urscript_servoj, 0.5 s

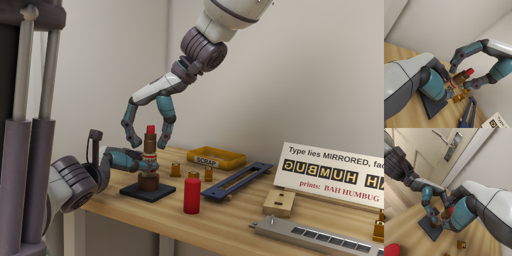R joints 116 -2 -146 96 22 17 68, 516 178 132, 0 1 -100, -25 97 1, 40, tips 21 28 153, 33 88 154, 9 88 154. L joints -20 0 -1 116 -41 -9 125, 510 181 77, 83 -53 -17, -53 -85 1, 27, tips 21 -33 153, 30 -80 155, 5 -81 155. Torso joints 568. Base. Camera -330 -309 366, 90 40 -20, 41 -91 5
servoj([2.0244, -0.0331, -2.5544, 1.6826, 0.3920, 0.3020, 1.1912]) # right
rq_move(168) # right
set_thumb([0.021, 0.028, 0.153]) # right
set_index([0.033, 0.088, 0.154]) # right
set_middle([0.009, 0.088, 0.154]) # right
servoj([-0.3489, -0.0045, -0.0204, 2.0250, -0.7156, -0.1648, 2.1830]) # left
rq_move(197) # left
set_thumb([0.021, -0.033, 0.153]) # left
set_index([0.030, -0.080, 0.155]) # left
set_middle([0.005, -0.081, 0.155]) # left
set_torso([0.568])
set_base([0.000, 0.000, 0.0000])

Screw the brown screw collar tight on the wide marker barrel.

servoj([1.9119, -0.0352, -2.4269, 1.4636, -0.1885, 0.7779, 1.2233]) # right
rq_move(198) # right
set_thumb([0.022, 0.030, 0.153]) # right
set_index([0.033, 0.077, 0.154]) # right
set_middle([0.009, 0.076, 0.154]) # right
servoj([-0.3500, -0.0035, -0.0217, 2.0258, -0.7149, -0.1656, 2.1830]) # left
rq_move(229) # left
set_thumb([0.023, -0.057, 0.146]) # left
set_index([0.030, -0.061, 0.149]) # left
set_middle([0.006, -0.070, 0.150]) # left
